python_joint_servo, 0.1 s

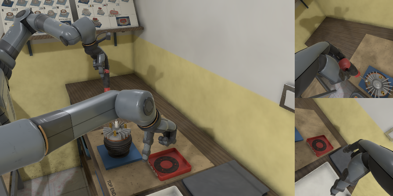R joints 108 114 -107 129 94 -46 16, 517 -340 283, 0 1 -100, 94 35 0, 71, tips 17 -13 122, 29 105 124, 6 43 74, -13 40 66. L joints 119 73 -90 126 101 -94 134, 500 125 375, -1 -27 -96, -51 -83 24, 20, tips 16 -28 123, 25 -68 125, 6 -60 123, -14 -43 57. Torso joints 720. Base. Camera 223 -862 738, 40 81 -43, 89 -45 -2
right.servo_j([1.886, 1.982, -1.875, 2.246, 1.643, -0.808, 0.278])
right.gripper.move(0.071)
right.move_thumb(0.017, -0.013, 0.122)
right.move_index(0.029, 0.105, 0.124)
right.move_middle(0.006, 0.043, 0.074)
right.move_ring(-0.013, 0.040, 0.066)
left.servo_j([2.074, 1.278, -1.566, 2.193, 1.761, -1.645, 2.343])
left.gripper.move(0.020)
left.move_thumb(0.016, -0.028, 0.123)
left.move_index(0.025, -0.068, 0.125)
left.move_middle(0.006, -0.060, 0.123)
left.move_ring(-0.014, -0.043, 0.057)
torso.move(0.720)
base.move(0.000, 0.000, 0.000)

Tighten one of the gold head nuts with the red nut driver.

right.move_middle(0.006, 0.043, 0.075)
left.servo_j([2.075, 1.267, -1.563, 2.197, 1.767, -1.647, 2.365])
left.gripper.move(0.004)
left.move_thumb(0.019, -0.042, 0.120)
left.move_index(0.024, -0.055, 0.121)
left.move_middle(0.005, -0.059, 0.122)
